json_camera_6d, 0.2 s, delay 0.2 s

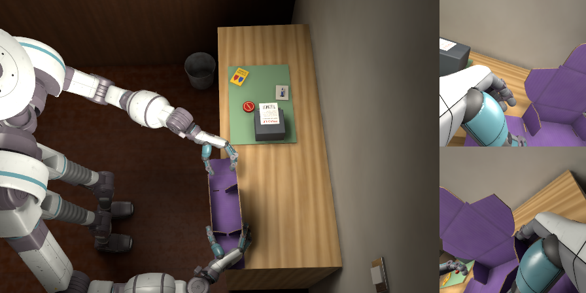R 32 313 1564, -5 -79 61, 100 -4 3, 119, tips 23 -15 151, 32 127 154, 6 123 155. L 8 88 1639, 23 95 20, -97 24 -2, 60, tips 22 -18 153, 30 -98 155, 5 -98 154. Base. Camera 2393, -3 -42 -91
{"right": {"position": [0.032, 0.313, 1.564], "rotation": [-0.005, -0.609, -0.793, 0.999, -0.043, 0.027], "gripper": 0.119, "thumb": [0.023, -0.015, 0.151], "index": [0.032, 0.127, 0.154], "middle": [0.006, 0.123, 0.155]}, "left": {"position": [0.008, 0.088, 1.639], "rotation": [0.068, 0.192, -0.979, -0.971, 0.239, -0.020], "gripper": 0.060, "thumb": [0.022, -0.018, 0.153], "index": [0.030, -0.098, 0.155], "middle": [0.005, -0.098, 0.154]}, "base": [0.000, 0.000, 0.000]}

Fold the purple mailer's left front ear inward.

{"right": {"position": [0.031, 0.314, 1.568], "rotation": [0.002, -0.610, -0.793, 0.999, -0.041, 0.034], "gripper": 0.104, "thumb": [0.020, 0.001, 0.154], "index": [0.029, 0.118, 0.156], "middle": [0.006, 0.118, 0.155]}, "left": {"position": [-0.082, 0.088, 1.630], "rotation": [0.063, 0.009, -0.998, -0.973, 0.224, -0.059], "gripper": 0.059, "thumb": [0.021, -0.018, 0.153], "index": [0.029, -0.097, 0.155], "middle": [0.005, -0.097, 0.154]}, "base": [0.000, 0.000, 0.000]}
